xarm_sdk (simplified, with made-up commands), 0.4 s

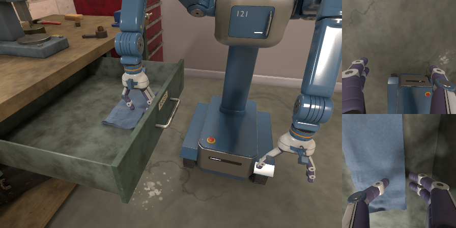R 539 -346 655, 0 1 -100, -3 100 1, 42, tips 0 -30 145, 12 29 147, -12 29 146. L 590 176 539, 5 -1 -100, 1 -100 1, 126, tips 0 75 145, 12 -74 147, -12 -74 147. Camera 1103 -30 1085, -76 -26 -59, -30 95 -3
right.set_servo_cartesian([538.6, -345.7, 655.5, 179.4, -0.2, -178.2])
right.set_gripper_position(281)
right.move_thumb(0.0, -29.8, 145.3)
right.move_index(11.5, 29.0, 146.8)
right.move_middle(-11.5, 29.0, 146.5)
left.set_servo_cartesian([589.6, 176.2, 538.8, 179.6, -2.9, 0.5])
left.set_gripper_position(850)
left.move_thumb(0.0, 75.1, 145.4)
left.move_index(11.5, -74.0, 146.6)
left.move_middle(-11.5, -74.0, 146.6)

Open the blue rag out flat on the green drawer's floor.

right.set_servo_cartesian([539.0, -345.2, 645.2, 179.3, -0.1, -178.1])
right.set_gripper_position(283)
right.move_thumb(0.0, -30.5, 145.4)
right.move_index(11.5, 29.4, 146.9)
right.move_middle(-11.5, 28.6, 147.0)
left.set_servo_cartesian([589.6, 176.2, 538.8, 179.7, -2.9, 0.5])
